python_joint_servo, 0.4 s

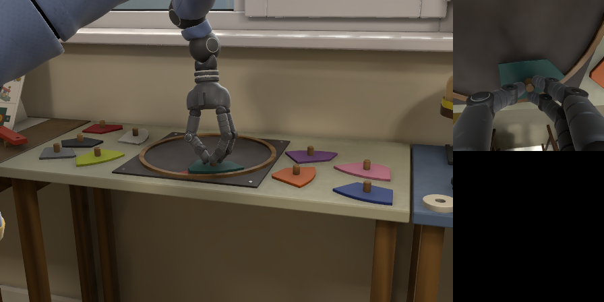R joints 123 23 -131 109 -69 26 -126, 691 -181 41, -15 -19 -97, 38 -92 12, 6, tips 0 -17 177, 15 15 178, -15 8 177. Torso joints 593. Base. Camera -231 -1037 455, 72 63 -31, 65 -76 -2
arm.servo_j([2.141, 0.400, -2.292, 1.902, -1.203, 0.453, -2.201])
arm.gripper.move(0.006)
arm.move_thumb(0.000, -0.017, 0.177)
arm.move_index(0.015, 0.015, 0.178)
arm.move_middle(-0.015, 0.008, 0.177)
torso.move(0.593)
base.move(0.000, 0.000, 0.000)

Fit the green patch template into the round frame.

arm.servo_j([2.134, 0.401, -2.292, 1.909, -1.203, 0.444, -2.183])
arm.gripper.move(0.000)
arm.move_thumb(0.000, -0.015, 0.175)
arm.move_index(0.015, 0.010, 0.177)
